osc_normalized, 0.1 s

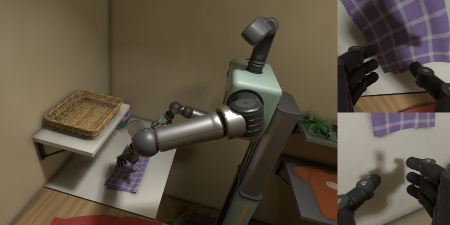R 467 -224 923, 41 1 -91, 91 4 41, 36, tips 0 -28 145, 23 26 146, 0 26 147, -23 26 147. L 544 109 900, 27 -1 -96, -84 49 -24, 44, tips 0 32 145, 23 -30 146, 0 -30 147, -23 -30 147. Base. Camera 237 934 1833, 12 -84 -53, -97 -22 13

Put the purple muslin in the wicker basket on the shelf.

[0.000, 0.000, 0.000, 0.000, 0.000, 0.000, 0.42, 0.000, 0.000, 0.000, 0.000, 0.000, 0.000, 0.000, 0.000, 0.000, 0.000, 0.000, 0.000, 0.000, -0.018, -0.003, 0.010, 0.012, -0.048, 0.31, 0.000, 0.000, 0.000, 0.000, 0.000, 0.000, 0.000, 0.000, 0.000, 0.000, 0.000, 0.000, 0.000, 0.000, 0.000]
